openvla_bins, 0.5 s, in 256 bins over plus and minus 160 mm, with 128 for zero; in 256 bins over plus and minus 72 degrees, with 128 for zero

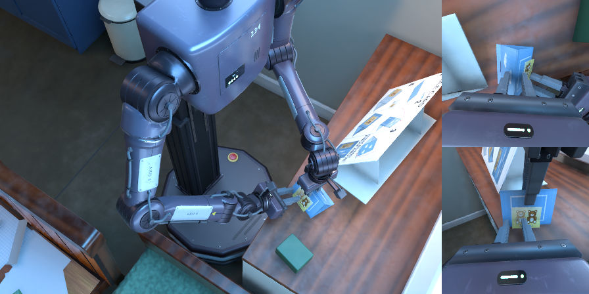R 229 154 1495, 81 -10 58, 46 72 -51, 26. L 288 135 1459, 4 47 88, -87 46 -20, 25. Base. Camera 1425, -4 -46 -88

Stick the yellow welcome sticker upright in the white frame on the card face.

133 132 130 129 128 128 60 128 128 128 128 128 128 56 128 128 128
